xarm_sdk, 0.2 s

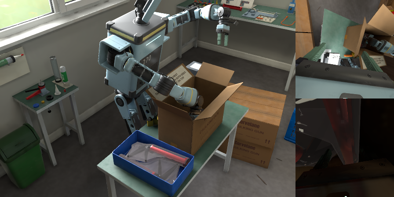R 480 -141 75, 20 -51 -84, 95 -10 28, 85. L 423 394 459, 22 -42 -88, -10 -91 41, 110. Base. Camera 1005 -1401 1293, -46 68 -57, 84 54 -3
right.set_servo_cartesian([480.4, -140.7, 75.0, 161.3, 28.1, 75.2])
right.set_gripper_position(660)
left.set_servo_cartesian([423.5, 394.3, 459.3, 154.9, -14.0, 0.4])
left.set_gripper_position(850)
base.move(0.0, 0.0, 0.0)

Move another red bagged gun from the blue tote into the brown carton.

right.set_servo_cartesian([475.1, -124.3, 104.4, 161.2, 28.1, 75.1])
left.set_servo_cartesian([422.9, 394.4, 459.7, 154.9, -14.0, 0.4])
